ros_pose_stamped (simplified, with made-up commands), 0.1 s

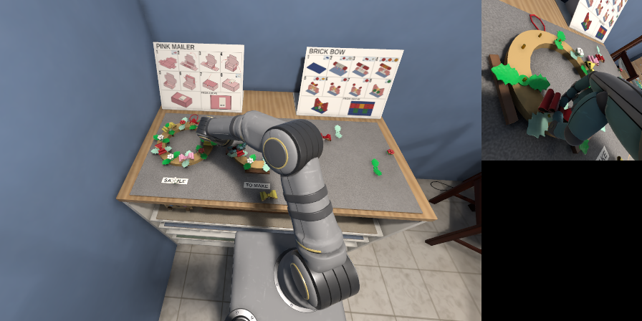R 487 203 899, 0 0 -100, 51 -86 0, 2, tips 14 28 91, 16 48 92, 6 38 53. Base. Camera 12 164 1503, 58 3 -81, 6 -100 0
pose: {position: {x: 0.4868, y: 0.2026, z: 0.8990}, orientation: {x: -0.964, y: -0.266, z: 0.002, w: 0.001}}
gripper: {position: 0.0021}
thumb: {thumb_x: 0.0138, thumb_y: 0.0279, thumb_z: 0.0907}
index: {index_x: 0.0157, index_y: 0.0477, index_z: 0.0925}
middle: {middle_x: 0.0056, middle_y: 0.0375, middle_z: 0.0532}
base: {forward: 0.0000, left: 0.0000, turn_left: 0.000}

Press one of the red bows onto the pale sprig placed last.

pose: {position: {x: 0.4874, y: 0.2026, z: 0.8897}, orientation: {x: -0.964, y: -0.265, z: 0.001, w: 0.000}}
gripper: {position: 0.0000}
thumb: {thumb_x: 0.0163, thumb_y: 0.0463, thumb_z: 0.0797}
index: {index_x: 0.0188, index_y: 0.0314, index_z: 0.0809}
middle: {middle_x: 0.0056, middle_y: 0.0375, middle_z: 0.0531}
base: {forward: 0.0000, left: -0.0002, turn_left: 0.000}
